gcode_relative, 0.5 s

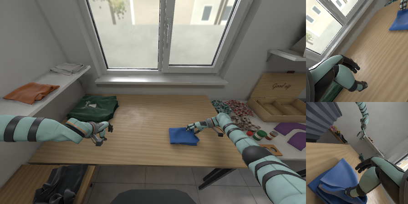R 482 -265 916, 1 44 -90, 3 90 44, 56, tips 13 5 104, 18 73 105, 3 73 105. L 377 235 1052, 0 0 -100, -98 21 0, 36, tips 13 -15 105, 18 -64 105, 3 -64 105. Base. Head 0 40. Camera 85 0 1532, 75 0 -66, 0 -100 0

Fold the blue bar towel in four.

T1 G91 G1 X0.1 Y-12.0 Z2.5 A0.0 B0.0 C0.0 S55.7
